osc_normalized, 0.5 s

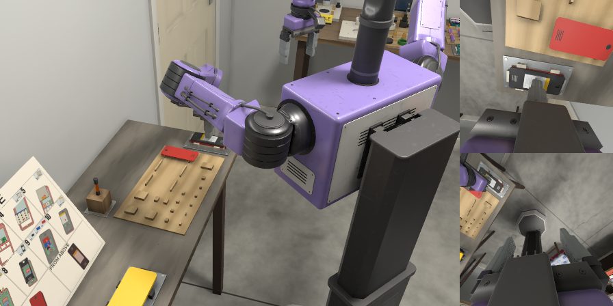R 400 -138 357, 0 0 -100, 0 -100 0, 94. L 573 61 50, 0 0 -100, 78 62 0, 0. Base. Camera -523 771 962, 64 -47 -61, -57 -82 3

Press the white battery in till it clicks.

[0.000, 0.000, 0.000, 0.000, 0.000, 0.000, -1.00, 0.000, -0.002, -0.121, 0.000, 0.000, 0.000, 1.00, 0.000, 0.000, 0.000]
